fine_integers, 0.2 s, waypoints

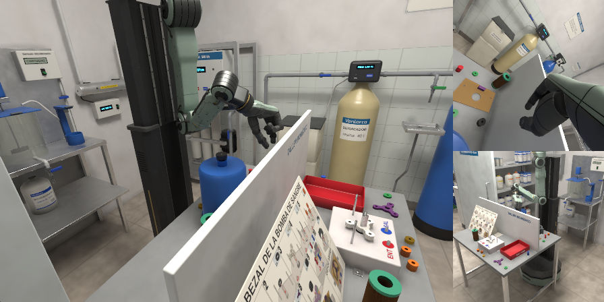R 401 6 296, 32 4 -95, 33 93 16, 9, tips 19 36 149, 21 75 150, 8 53 90, -14 49 80. Base. Camera 633 -714 576, -46 80 -38, 88 48 -5
40121,574,29647,5159,27806,1484,854,1940,3644,14855,2117,7531,14972,804,5286,9006,-1355,4855,7979,0,0,0

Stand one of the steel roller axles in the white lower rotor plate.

40232,-3777,27899,5313,27231,1514,865,1910,3659,14884,2109,7557,14973,798,5207,9021,-1355,4875,7976,2,0,-1
